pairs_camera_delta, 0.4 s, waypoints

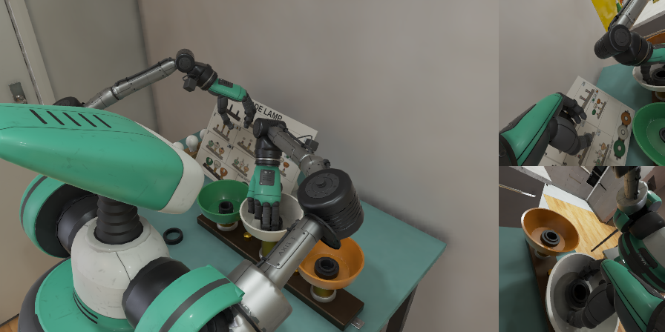R 54 133 995, 1 82 57, -11 57 -82, 69, tips 15 5 124, 24 89 125, 6 89 125, -10 40 66, -21 39 60. L -30 -117 1132, 16 81 56, -99 13 10, 27, tips 15 -25 125, 21 -68 125, 4 -67 125, -13 -68 122, -27 -71 109. Base. Camera 823, -1 -82 -57

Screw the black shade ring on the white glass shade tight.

R: position x=+1 y=+0 z=+0 rotation rx=-0.4 ry=-2.2 rz=-1.9 grip=-1 thumb thumb_x=+0 thumb_y=+2 thumb_z=+0 index index_x=+0 index_y=-2 index_z=+0 middle middle_x=+0 middle_y=-1 middle_z=+0 ring ring_x=+0 ring_y=+0 ring_z=+0 little little_x=+0 little_y=+0 little_z=-1 | L: position x=+0 y=+1 z=+0 rotation rx=+0.0 ry=+0.2 rz=-0.1 grip=-1 thumb thumb_x=+0 thumb_y=+0 thumb_z=+0 index index_x=+0 index_y=-1 index_z=+0 middle middle_x=+0 middle_y=+0 middle_z=+0 ring ring_x=+0 ring_y=-1 ring_z=+0 little little_x=+0 little_y=-1 little_z=+0 | base forward=+0 left=+0 turn_left=+0.0
